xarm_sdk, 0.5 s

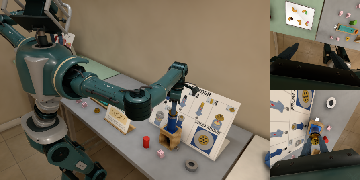R 384 -491 1014, 0 0 -100, -87 -49 0, 25. L 252 382 1181, 0 0 -100, 0 -100 0, 110. Base. Camera -285 -893 1546, 62 62 -49, 71 -70 1
right.set_servo_cartesian([383.7, -490.5, 1014.0, 179.9, 0.0, -60.6])
right.set_gripper_position(194)
left.set_servo_cartesian([252.2, 382.1, 1180.8, -180.0, -0.1, 0.1])
left.set_gripper_position(850)
base.move(0.0, 0.0, 0.0)

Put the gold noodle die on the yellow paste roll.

right.set_servo_cartesian([383.2, -489.8, 1006.8, 179.9, 0.0, -60.7])
right.set_gripper_position(164)
left.set_servo_cartesian([252.3, 382.1, 1180.9, -179.9, -0.1, 0.1])
